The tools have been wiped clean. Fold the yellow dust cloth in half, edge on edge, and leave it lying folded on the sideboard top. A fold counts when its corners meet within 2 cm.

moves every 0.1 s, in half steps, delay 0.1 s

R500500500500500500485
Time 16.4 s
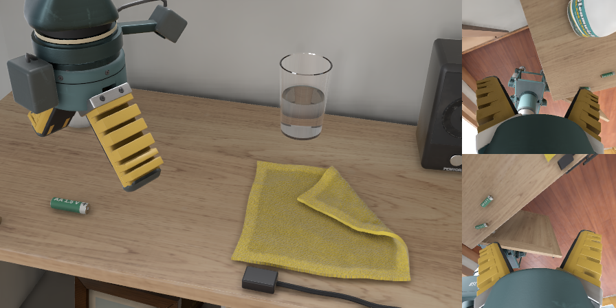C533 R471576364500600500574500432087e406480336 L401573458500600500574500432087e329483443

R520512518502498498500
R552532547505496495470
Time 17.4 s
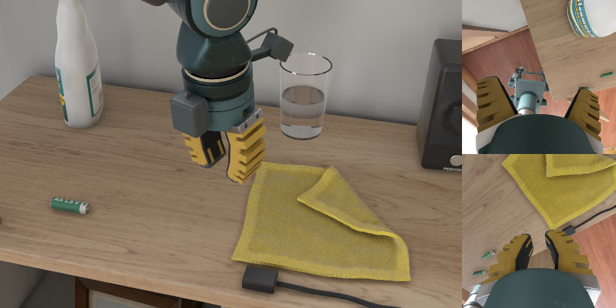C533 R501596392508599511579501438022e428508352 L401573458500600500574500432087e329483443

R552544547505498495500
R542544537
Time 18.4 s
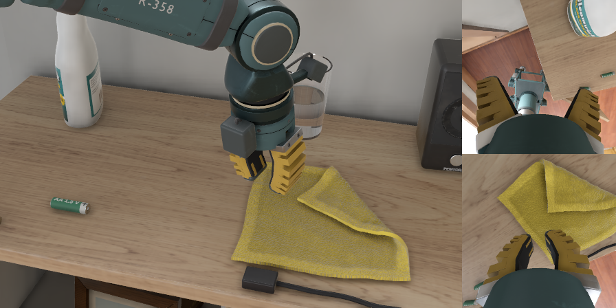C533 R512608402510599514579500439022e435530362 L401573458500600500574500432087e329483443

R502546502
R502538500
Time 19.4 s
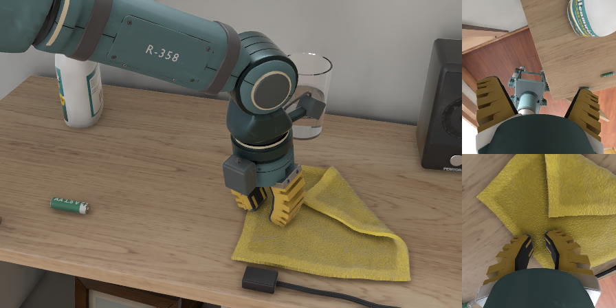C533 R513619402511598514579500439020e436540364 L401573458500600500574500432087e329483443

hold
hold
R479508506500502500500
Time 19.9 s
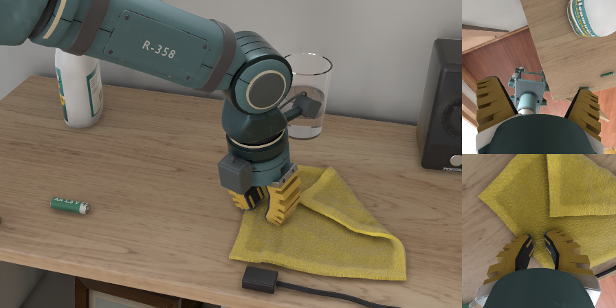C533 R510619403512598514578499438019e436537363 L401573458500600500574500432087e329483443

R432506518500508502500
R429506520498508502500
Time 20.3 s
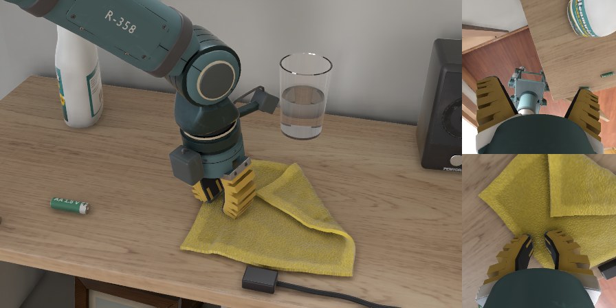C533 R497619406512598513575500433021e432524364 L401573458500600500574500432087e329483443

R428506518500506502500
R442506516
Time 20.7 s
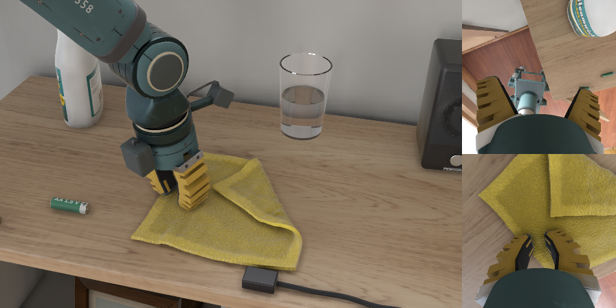C533 R484619410512598513572500431020e428514367 L401573458500600500574500432087e329483443

R487474505500500500510
R500462502500492500500
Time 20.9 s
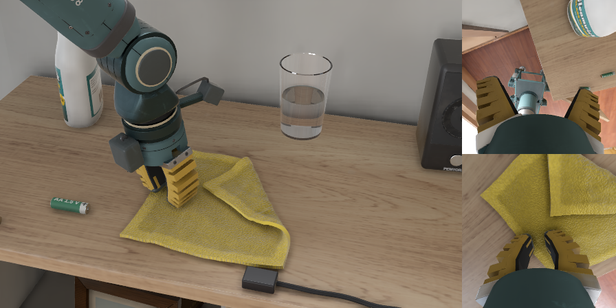C533 R481618411512598513572500430020e427512368 L401573458500600500574500432087e329483443

R511458502500480500509
R521468502500464500500
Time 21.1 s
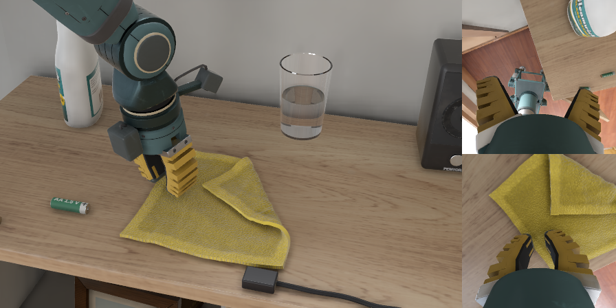C533 R481613411512598513575500433020e426509367 L401573458500600500574500432087e329483443

R531480504498450500513
R536486505500444500500
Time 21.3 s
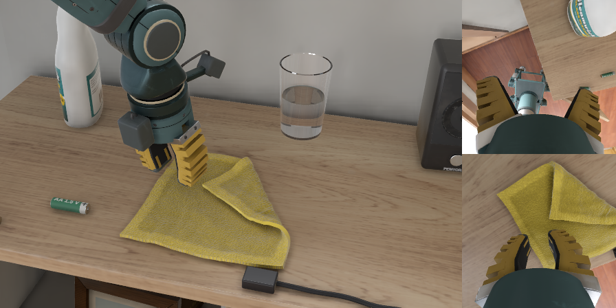C533 R484610411510598515584500445031e426509364 L401573458500600500574500432087e329483443

R536488505500440500514
R536488505500438500500
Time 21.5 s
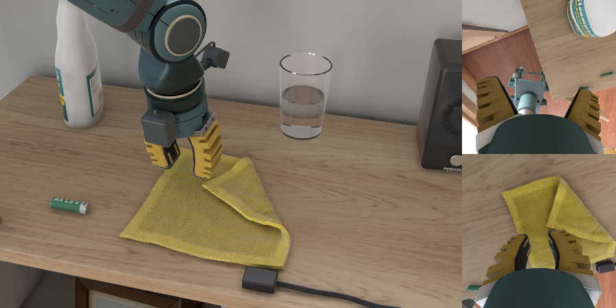C533 R488609412506598516594500465031e429513362 L401573458500600500574500432087e329483443

R536488507500438500522
R536490505500440500500
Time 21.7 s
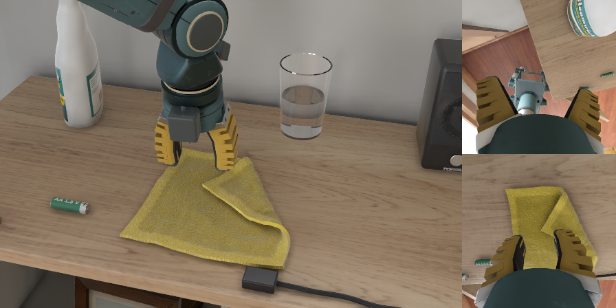C533 R492607412502598517599500488052e431517360 L401573458500600500574500432087e329483443

R533490504500444500500
R521494502500466500500
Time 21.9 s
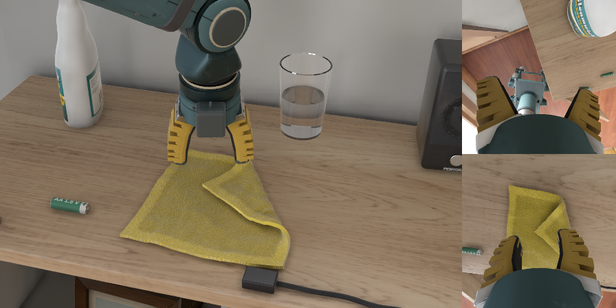C533 R496606413498599517600500509055e433522360 L401573458500600500574500432087e329483443

R509498502500486500500
hold
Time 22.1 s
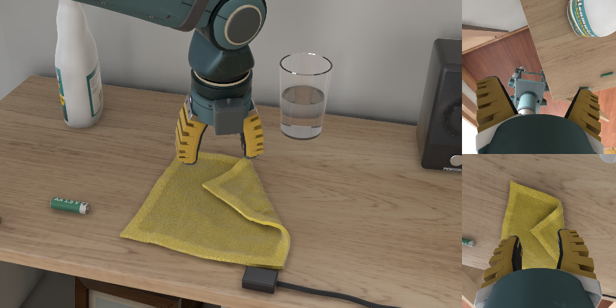C533 R498606413496599517598500520055e434526361 L401573458500600500574500432087e329483443

hold
R500522500496504499500
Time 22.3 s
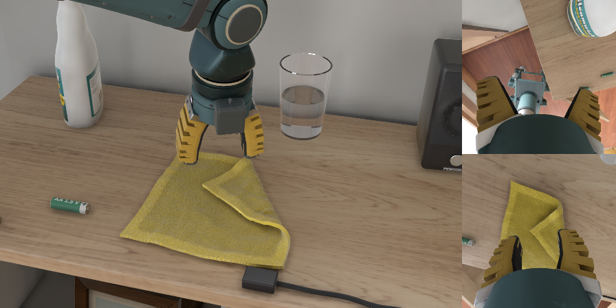C533 R498606413496599517598500520055e434527361 L401573458500600500574500432087e329483443

R502542500491508498500
R502548502491508498500
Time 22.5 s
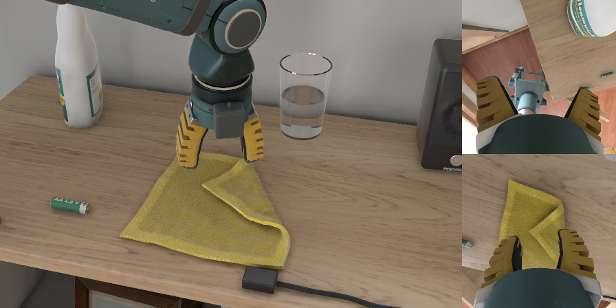C533 R498609413497599515598500519055e434528362 L401573458500600500574500432087e329483443

R502542500494506499500
R502532498496504499500
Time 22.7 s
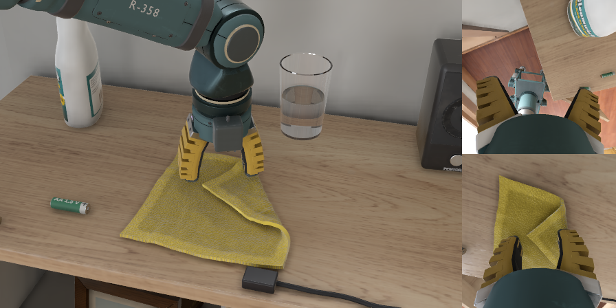C533 R498614413498599512599500516055e434531364 L401573458500600500574500432087e329483443

R500524500498502498490
R500512502
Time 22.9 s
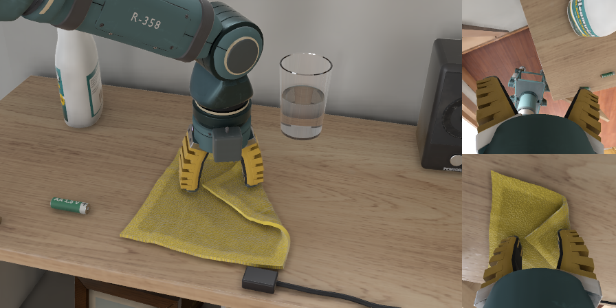C533 R498617413499599511599500515055e434533365 L401573458500600500574500432087e329483443

hold
R502500500
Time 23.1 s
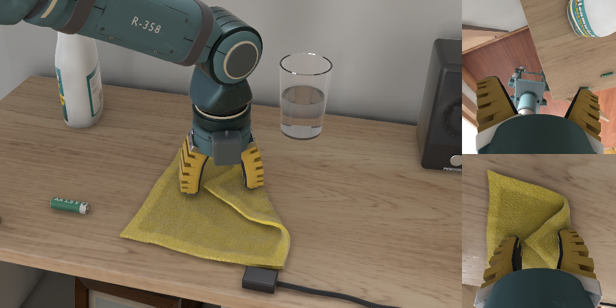C533 R498618413499599510599500515055e434534365 L401573458500600500574500432087e329483443

hold
hold
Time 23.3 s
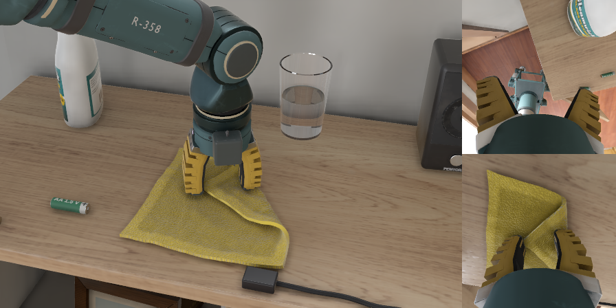C533 R498618413499599510599500515046e435534366 L401573458500600500574500432087e329483443

R500500500500500502490
R502500500500500502490
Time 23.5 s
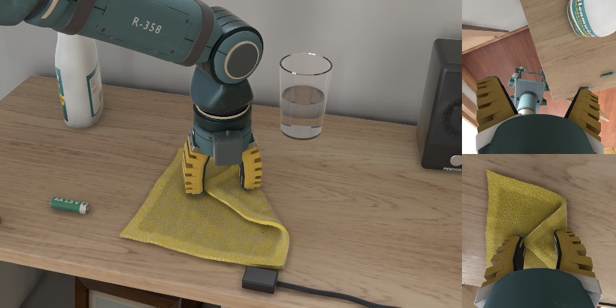C533 R498618413499599510599500515042e435535366 L401573458500600500574500432087e329483443

R506500501500500500490
R511500502500500500490
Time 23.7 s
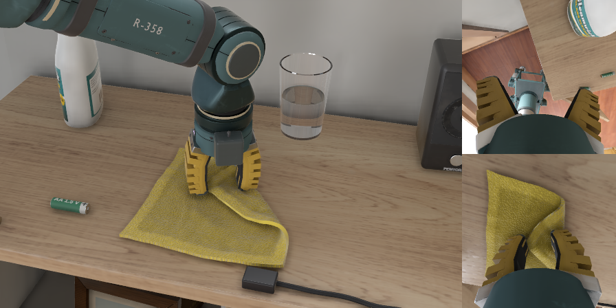C533 R499618413498599511599500515038e435535366 L401573458500600500574500432087e329483443

R511500502500500500490
R511502502
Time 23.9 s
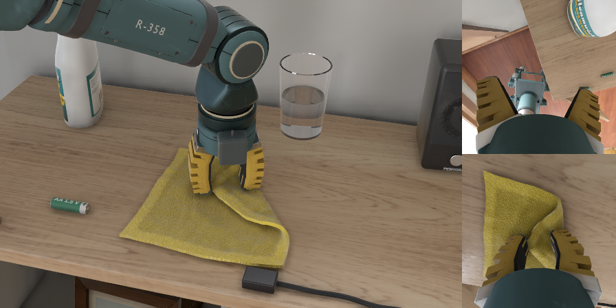C533 R500618413498599510599500515031e435536366 L401573458500600500574500432087e329483443

R513500502500500500490
R515500501500500500490
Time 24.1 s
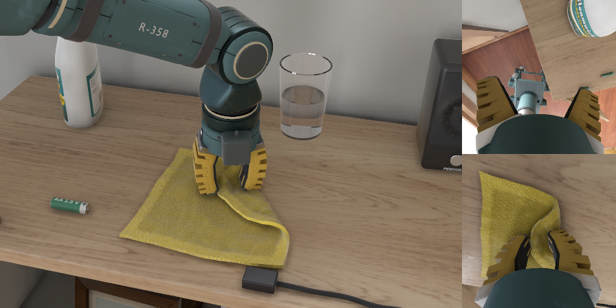C533 R501618414498599510599500515025e435538367 L401573458500600500574500432087e329483443

R513500502500500500490
R513500504500500500490
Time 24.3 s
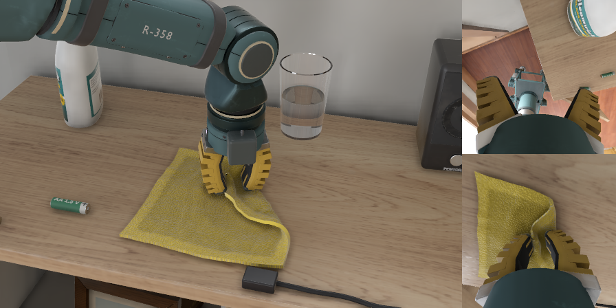C533 R502618414498599510599500515017e435540368 L401573458500600500574500432087e329483443

R511498504500500500493
R509500502500500500493
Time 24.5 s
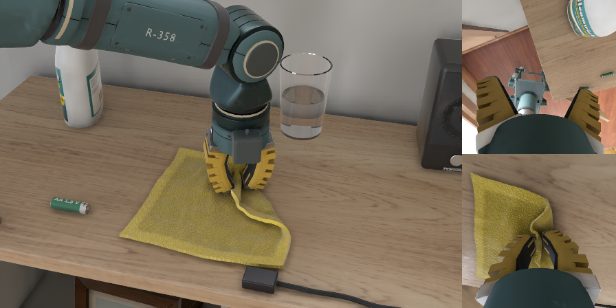C533 R504618414498599510599501515010e435543369 L401573458500600500574500432087e329483443

R508500500
R506500501
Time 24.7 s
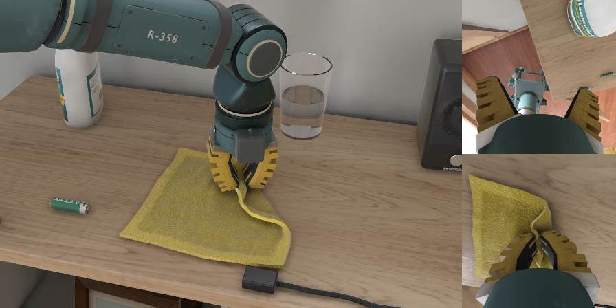C533 R505618414498599510599500515007e434545370 L401573458500600500574500432087e329483443

R504498501
hold
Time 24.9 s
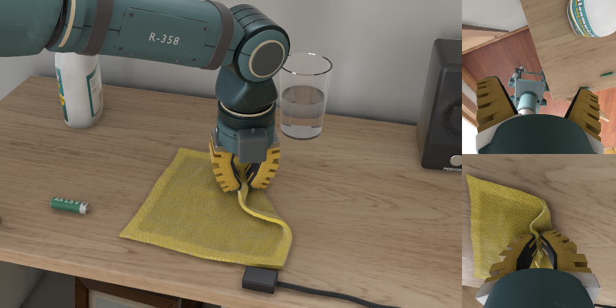C533 R505618414498599510599500515007e434547371 L401573458500600500574500432087e329483443

R500496500502502498500
R496486503507508495500
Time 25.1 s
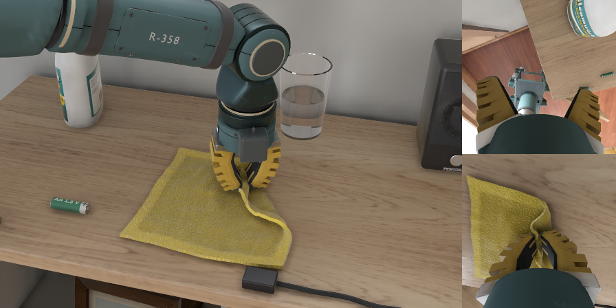C533 R505618414498599511599500515007e434547371 L401573458500600500574500432087e329483443

R491476506513516491500
R484470509520524488500
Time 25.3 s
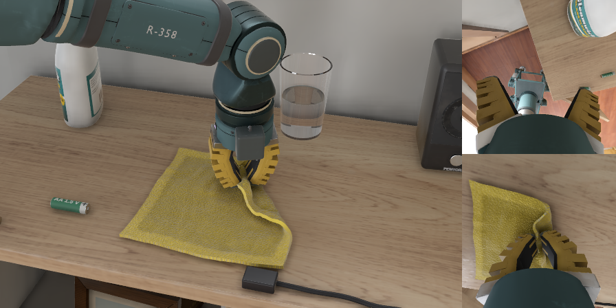C533 R505616415501599514599497510007e435543369 L401573458500600500574500432087e329483443

R480470512524528485500
R487480507516518491500
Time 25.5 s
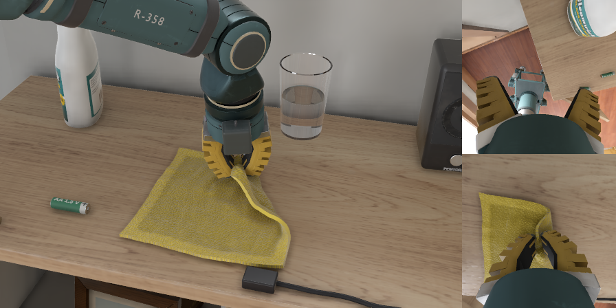C533 R503613416508597521600492501006e435534364 L401573458500600500574500432087e329483443

hold
R500502502
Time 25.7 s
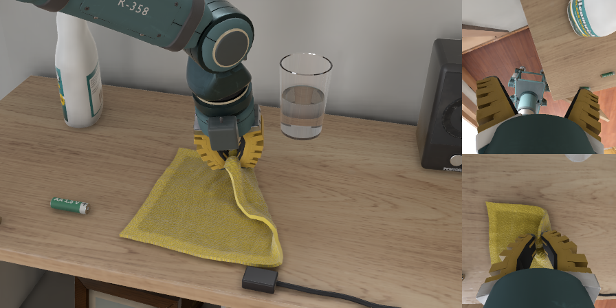C533 R502611417512596525599489495006e434527361 L401573458500600500574500432087e329483443

R500502502500500500500
hold
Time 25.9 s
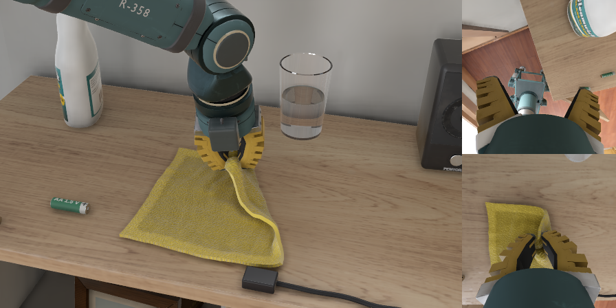C533 R502611417512596525599489495006e434527361 L401573458500600500574500432087e329483443

hold
R500500500
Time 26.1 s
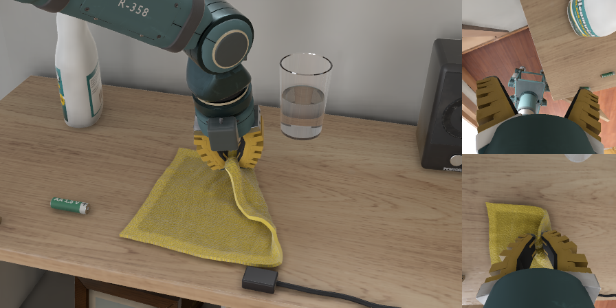C533 R502611417512596525599489495006e434527361 L401573458500600500574500432087e329483443

hold
R498500502502504498500
R486500511503518485500
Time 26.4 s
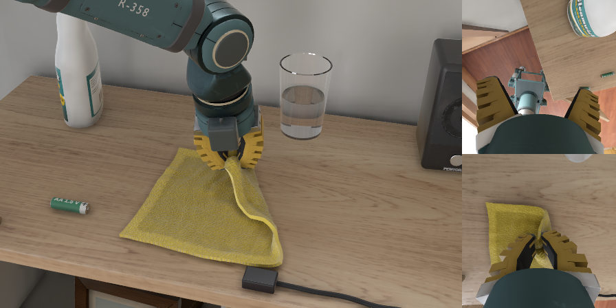C533 R502611417512596526599489494006e434527361 L401573458500600500574500432087e329483443

R473502520505532473500
R464500523500542469500
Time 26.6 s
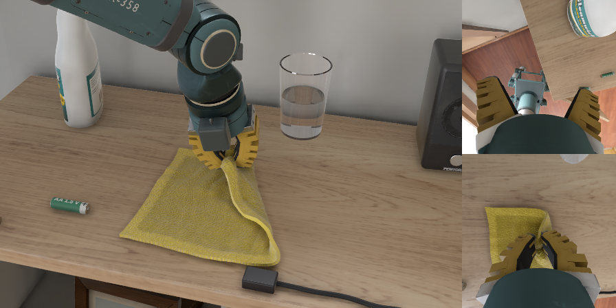C533 R500611418521594526597482486006e433524361 L402573458500600500574500432087e329483443

R466500523493546473500e441442603
R469498527486548482500
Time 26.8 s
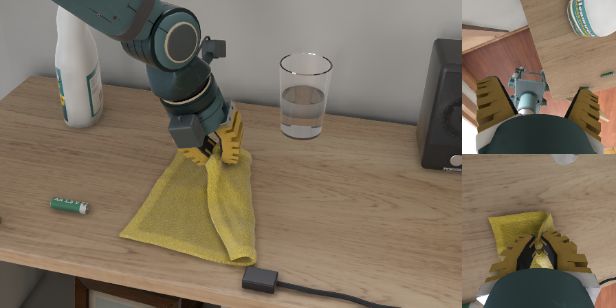C533 R496611421535592521591472471006e428516368 L401573458500600500574500432087e329483443

R472500524484548493500
R474500524483548505500
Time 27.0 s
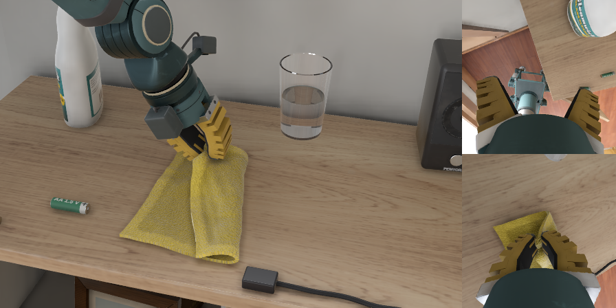C533 R493611423542590510584466457006e422511380 L401573458500600500574500432087e329483443

R478502521482546514500
R484502513488530513500
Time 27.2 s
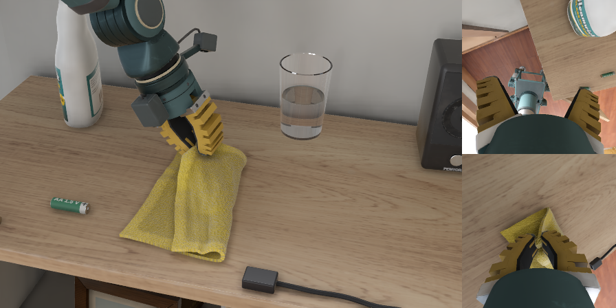C533 R490611425540592497576465445006e417512389 L401573458500600500574500432087e329483443

R495502505495510505500
hold
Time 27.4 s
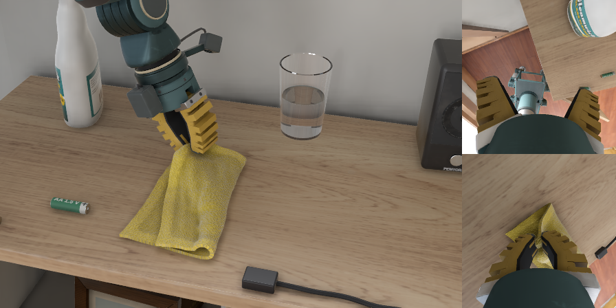C533 R489611427536593490572466440006e416515392 L401573458500600500574500432087e329483443

hold
hold
